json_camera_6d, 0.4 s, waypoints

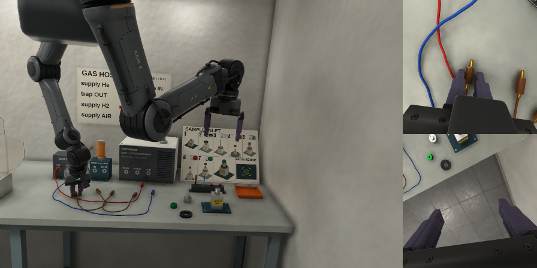R 68 2 964, -10 95 30, 98 15 -16, 94. L -537 252 1249, -28 80 53, 85 -5 52, 19. Base. Camera 1373, 8 -97 -21
{"right": {"position": [0.068, 0.002, 0.964], "rotation": [0.198, -0.271, 0.942, 0.975, 0.154, -0.160], "gripper": 0.094}, "left": {"position": [-0.537, 0.252, 1.249], "rotation": [-0.437, -0.602, 0.668, 0.854, -0.046, 0.517], "gripper": 0.019}, "base": [0.000, 0.000, 0.000]}

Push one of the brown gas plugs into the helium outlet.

{"right": {"position": [0.068, 0.002, 0.964], "rotation": [0.198, -0.272, 0.942, 0.975, 0.154, -0.160], "gripper": 0.094}, "left": {"position": [-0.537, 0.252, 1.248], "rotation": [-0.437, -0.601, 0.668, 0.854, -0.046, 0.518], "gripper": 0.000}, "base": [0.000, 0.000, 0.000]}
